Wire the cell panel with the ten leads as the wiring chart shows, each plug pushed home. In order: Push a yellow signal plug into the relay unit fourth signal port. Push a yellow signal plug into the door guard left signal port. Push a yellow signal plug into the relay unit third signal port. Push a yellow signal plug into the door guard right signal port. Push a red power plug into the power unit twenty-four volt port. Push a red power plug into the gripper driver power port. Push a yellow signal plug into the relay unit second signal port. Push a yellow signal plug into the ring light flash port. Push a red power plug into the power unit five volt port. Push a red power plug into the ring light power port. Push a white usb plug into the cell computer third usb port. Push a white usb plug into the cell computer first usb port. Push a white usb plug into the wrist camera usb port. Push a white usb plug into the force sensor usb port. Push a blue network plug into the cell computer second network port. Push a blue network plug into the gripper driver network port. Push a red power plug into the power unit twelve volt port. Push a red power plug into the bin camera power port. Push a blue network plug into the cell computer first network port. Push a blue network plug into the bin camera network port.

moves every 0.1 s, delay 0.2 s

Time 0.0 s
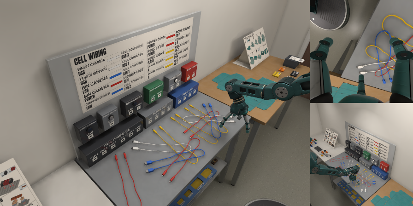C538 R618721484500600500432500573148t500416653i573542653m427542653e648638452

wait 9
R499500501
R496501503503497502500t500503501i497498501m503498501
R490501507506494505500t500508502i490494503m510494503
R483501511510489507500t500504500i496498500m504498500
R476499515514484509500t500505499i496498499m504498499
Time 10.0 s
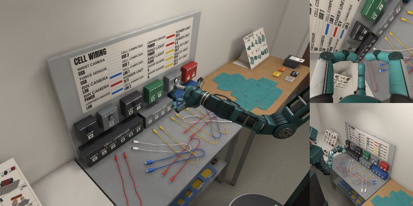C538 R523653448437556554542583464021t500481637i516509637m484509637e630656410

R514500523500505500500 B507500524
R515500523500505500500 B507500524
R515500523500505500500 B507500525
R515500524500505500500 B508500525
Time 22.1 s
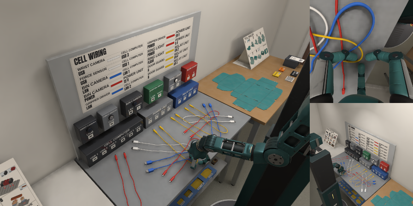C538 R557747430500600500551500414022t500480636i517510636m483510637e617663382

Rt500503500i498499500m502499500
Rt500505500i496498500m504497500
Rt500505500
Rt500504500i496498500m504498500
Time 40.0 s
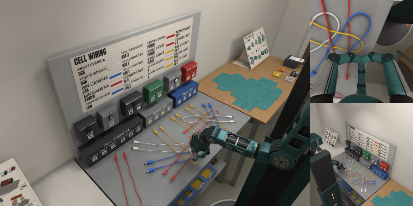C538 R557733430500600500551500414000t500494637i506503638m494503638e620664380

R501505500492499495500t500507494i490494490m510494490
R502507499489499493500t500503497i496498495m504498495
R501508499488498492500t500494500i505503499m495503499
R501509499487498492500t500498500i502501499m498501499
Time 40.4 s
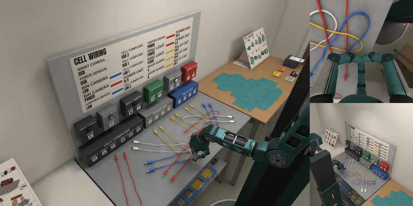C538 R557734430504600494552492415000t500493637i506503637m494503638e617663382

R502508499488498493500t500493501i505503500m495503500
R501506499490498495500t500498500i502501500m498501500
R501507500494499497500t500493500i507504500m493504500
R501509500497500498500t500493500i507504500m493504500
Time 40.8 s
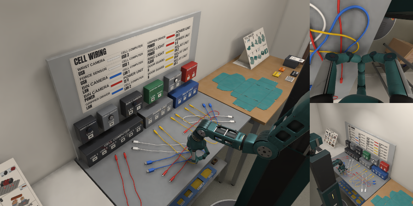C538 R558738429516596476552471420004t500489637i509505636m491505637e608661390

R500510499
R500510500
R500509500
R500509500501500501500
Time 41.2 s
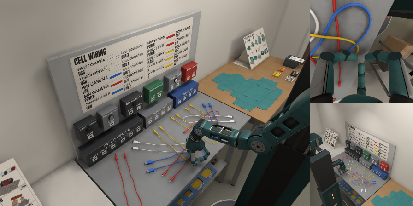C538 R558742429520593470552464422020t500481637i516509636m484509637e604659394

R501507497504500503500
R504504494508500505500
R505504492510500506500t500498501
R505504492510500506500
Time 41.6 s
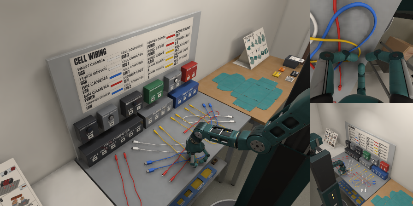C538 R558745429518594473552467421022t500482636i517510636m483510637e605659393

R505504493510500506500
R505504493510500506500
R503504495510500507500
R502504497509500506500
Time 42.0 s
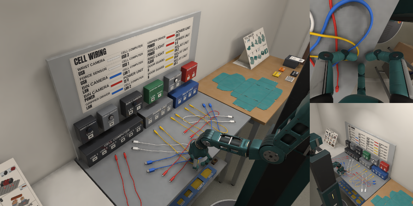C538 R560746427509599488555485418023t500480636i517510636m483510637e615663384

R502504498505500504500
R502503498502500501500
Rt500500502
hold
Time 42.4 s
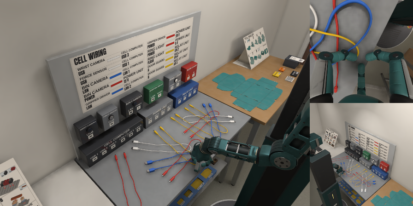C538 R560747426500600500556500417023t500480636i517510636m483510637e621664379

hold
hold
Rt500502501i498499500m503498500
Rt500499501i496498500m505497500
Ri496498500
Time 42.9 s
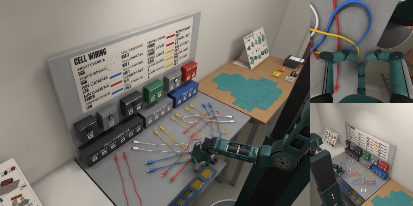C538 R560747426499600501556501417023t500480636i517510636m483510637e621664379

Ri496497500m505497500
Rt500499501i496497500m505497500
Ri496497500m505497500
Ri496497500m505497499
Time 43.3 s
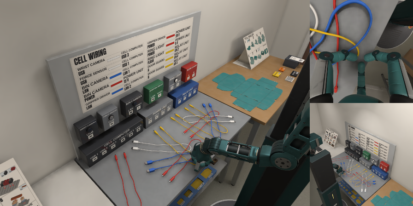C538 R560747426499600501556501417016t500480636i513508636m488507637e621664379

Ri496497500m505497499
Ri496497500m505497500
Ri495497500m504497500
Ri495497499m505497499
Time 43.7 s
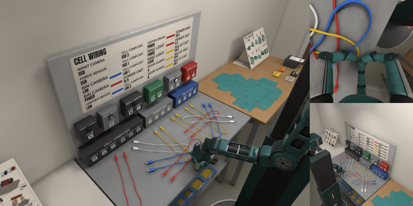C538 R560747426500600501556501417008t500480635i509505637m493504637e621664379

Ri494496499
Ri493496498m505497498
hold
Rt500503499i496497496m504497496
Rt500507497i490494491m510494491
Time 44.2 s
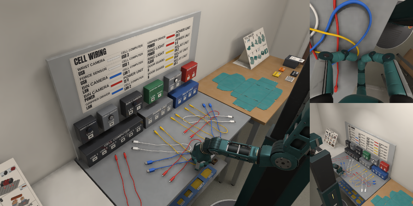C538 R560747426500600501556501417006t500480636i507504639m495503639e622664379

Rt500506501i493496498m505497498
Rt500505502
Rt500504502
Rt500505500
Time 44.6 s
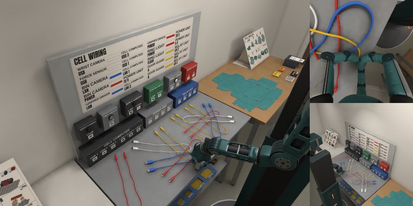C538 R560747426500600500556500417002t500485635i507504638m495503638e621664379

Rt500505500
Rt500505500
Rt500505500
Rt500505500
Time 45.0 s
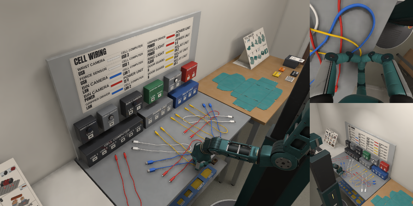C538 R560747426500600501556501417000t500490637i506504640m495503639e622664379

Rt500503498i493496494m507496494
Rt500507494i486492488m513492488
Rt500512490i480489481m519489481
R501500498t500514490i479488480m521488480
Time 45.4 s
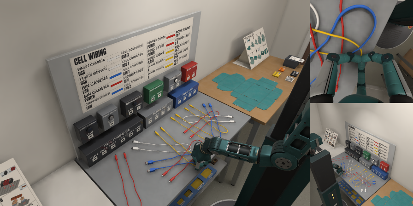C538 R560746426500600501556501417000t500492637i506504640m495503640e622664379

R502496498i479488480
R501491499t500513490
R500487500
R500481500
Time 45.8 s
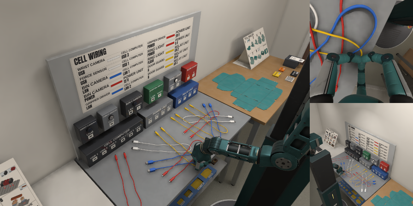C538 R560746426500600500556500417000t500492637i506503639m495503639e622664378

R500476500
R500477500
R500482500
R500490500
